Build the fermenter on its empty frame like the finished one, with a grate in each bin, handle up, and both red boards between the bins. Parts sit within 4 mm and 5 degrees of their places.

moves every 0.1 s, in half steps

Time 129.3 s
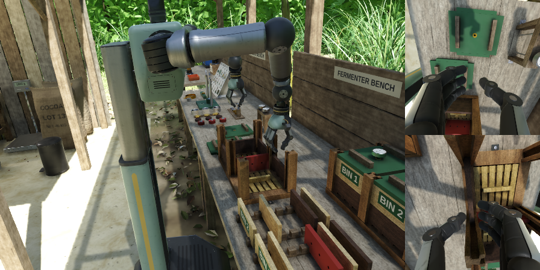C522 R572630526494600498401494484022t500479645i523519646m500519646r477519646e555513471 L542617651499600500599501516024t500522645i523480647m500480647r477480647e483517683

R499408484
R500422467
R502450441
R504474418
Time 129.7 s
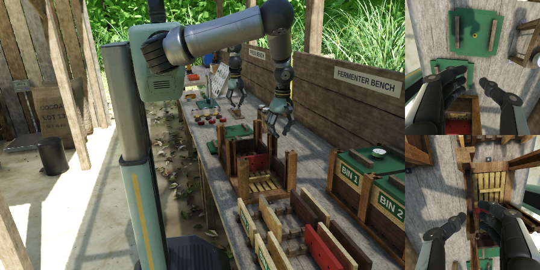C522 R572611520494600498401494484022t500479645i523519646m500519646r477519646e551502462 L542617652499600500599501516024t500522645i523480647m500480647r477480647e483518683

R505490402
R506496395500502500500e475492425
R504500396e469502418
R504500396e465514415
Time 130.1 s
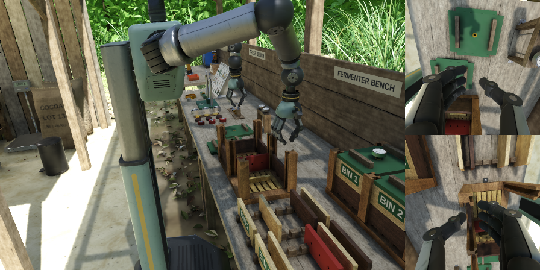C522 R574610498494600499401494485022t500479645i523519646m500519646r477519646e545500444 L542617651500600500599500516024t500522645i523480647m500480647r477480647e483517683

R502504396
R504512396
R504534406500500498500e469538440
R504556418e477554453
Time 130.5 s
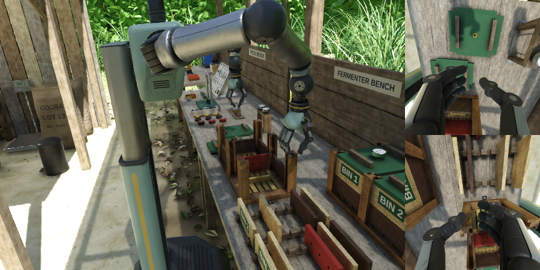C522 R575614476495600499401495485022t500479645i523519646m500519646r477519646e537506428 L542617651500600500599500516024t500522645i523480647m500480647r477480647e483517683

R502574433e487564470
R502584443e493560481
R500582455e496552489
R500576464e502544498
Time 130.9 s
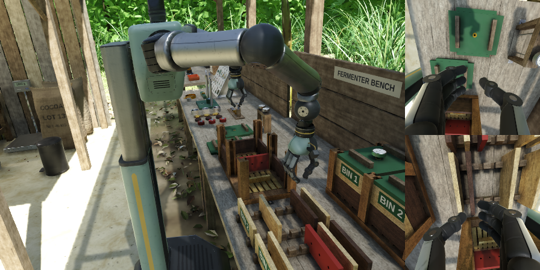C522 R576631463495600499401494485022t500479645i523519646m500519646r477519646e534518423 L542617651500600500599500516024t500522645i523480647m500480647r477480647e483517683

R500556476e500538498 Le508498499
R500534486e498532498
R497518494
R498506498
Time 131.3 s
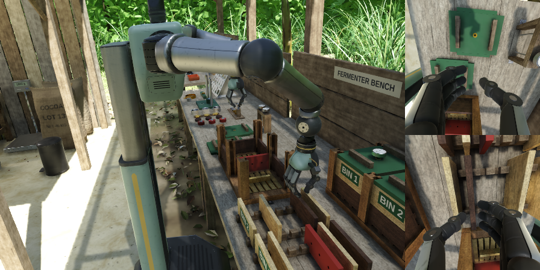C522 R576640460495600498401495485022t500479645i523519646m500519646r477519646e534525423 L542617651499600500599501516024t500522645i523480647m500480647r477480647e483518683

hold
hold
hold
R498510498502500500500
R498522498504500501500
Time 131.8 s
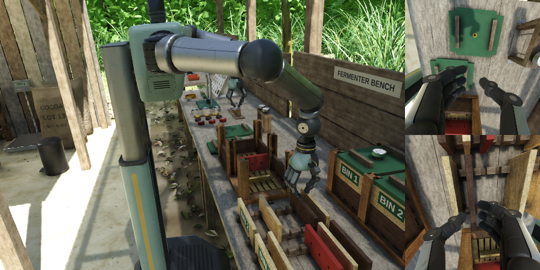C522 R576641460495600499401495485022t500479645i523519646m500519646r477519646e534525423 L542617651499600500599500516024t500522645i523480647m500480647r477480647e483518683

R498528498
R498528500502500500500
R498524500
R498518500t500502500i500499500m500499500r500499500
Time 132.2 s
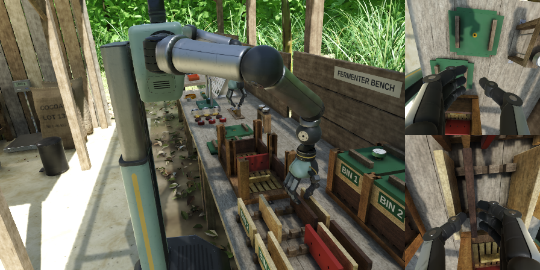C522 R576647460494600501401495485022t500479645i523519646m500519646r477519646e535529424 L542617651499600500599501516024t500522645i523480647m500480647r477480647e483518683

R498512498t500505500i500496500m500495500r500496500
R498506498
Rt500505500i500496500m500495500r500496500
Rt500505500i500496500m500495500r500496500
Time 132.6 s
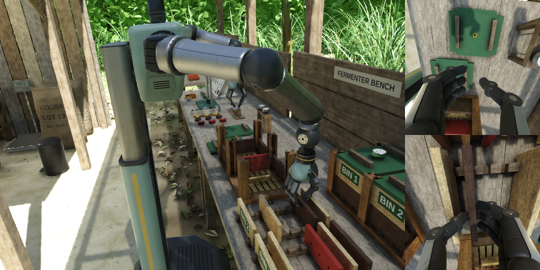C522 R576649460495600500401495485014t500483645i523515646m500515647r477516646e535530424 L542617651499600500599500516024t500522645i523480647m500480647r477480647e483518683

Rt500505500i500496500m500495500r500496500
Rt500499500i500495500m500500499r500496500
Rt500506498i500498499m500497499r500498499
Rt500518491i500492496m500491496r500492496
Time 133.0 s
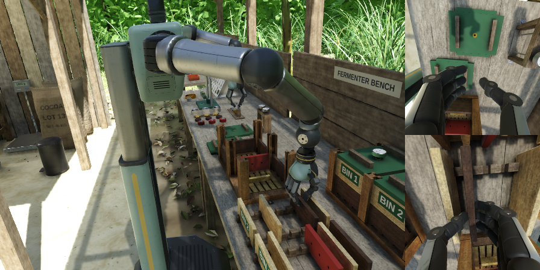C522 R576649460495600500401495485011t500484645i523513647m500513646r477513647e535530424 L542617651499600500599500516024t500522645i523480647m500480647r477480647e483518683

Rt500529484i500487494m500485494r500487494
Rt500531481i500484493m500483493r500485493
Rt500529483
hold
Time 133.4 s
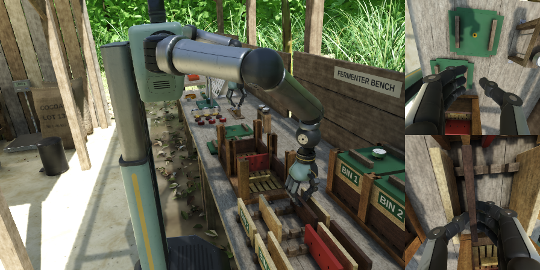C522 R576649460494600500401495485008t500487644i523513646m500513646r477513646e535530424 L542617651499600500599501516024t500522645i523480647m500480647r477480647e483518683

R498494500
R500480500
R500460498
R498432500
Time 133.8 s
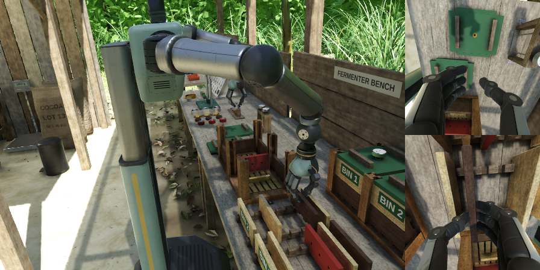C522 R576644460495600501401495485008t500487644i523513646m500513646r477513646e534528423 L542617651499600500599501516024t500522645i523480647m500480647r477480647e483518683

R496410503
R493398505
R489396508e485450486
R486394513e486448488
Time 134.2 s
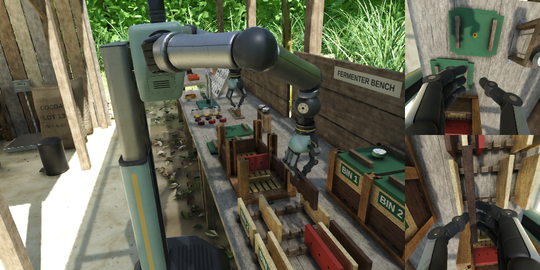C522 R574622461495600501401495485008t500487644i523513646m500513646r477513646e530518418 L542617651499600500599501516024t500522645i523480647m500480647r477480647e483518683

R483394517e489452496
R478398522e492446503
R473404529498500500500e493440505
R459424546e501442516
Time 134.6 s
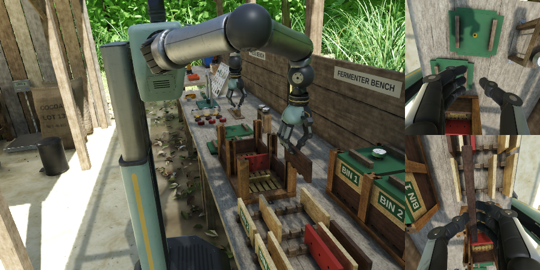C522 R569601467496600500401496485008t500487644i523513646m500512646r477512646e526506417 L542617651499600500599501516024t500522645i523480647m500480647r477480647e483517683

R444446561496500501500e510450525
R434472573e520466531
R431488579496500501500
R429496580
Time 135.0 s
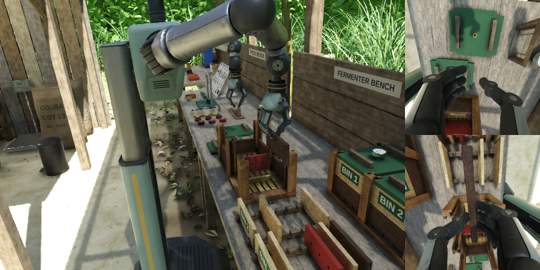C522 R555595484495600497401495485008t500487644i523513646m500512646r477512646e530498423 L542617651499600500599501516024t500522645i523480647m500480647r477480647e483517683

R429498580498500500500
R428498578498500500500
R427496580498500500500e546484575
R429496580498500500500e544480588
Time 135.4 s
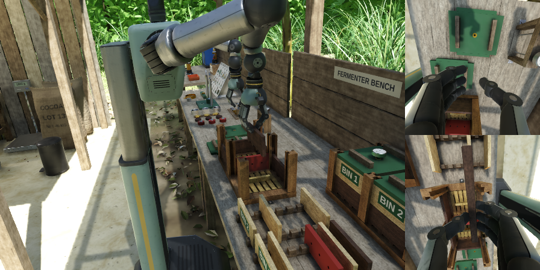C522 R542595499496600495401495485008t500487644i523513646m500512646r477512646e539495436 L542617651499600500599501516024t500522645i523480647m500480647r477480647e483517683

R429498580498500500500
R434502573498502500500
R442508563
R461516542500500500500
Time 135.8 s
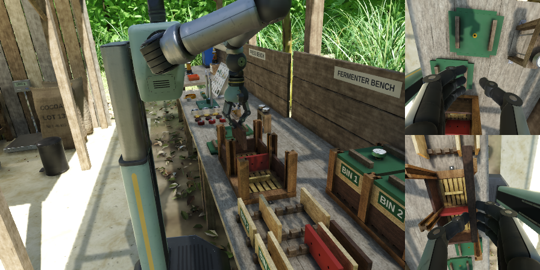C522 R528596516496600493401495486008t500487644i523513646m500512646r477512646e548494457 L542617652499600500599501516024t500522645i523480647m500480647r477480647e483517683

R479522520
R493514505500500500500
R496506499
hold
